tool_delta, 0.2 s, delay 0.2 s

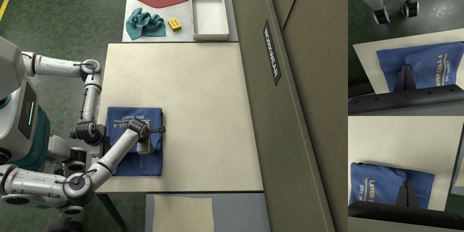R -107 1245 584, 11 99 13, 2 13 -99, 5. L -283 1244 574, 19 97 13, -2 -13 99, 2. Base. Camera 1310, 0 85 52, 100 0 0

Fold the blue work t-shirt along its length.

R500509499501500500498 L501490500499501501501 B500500500
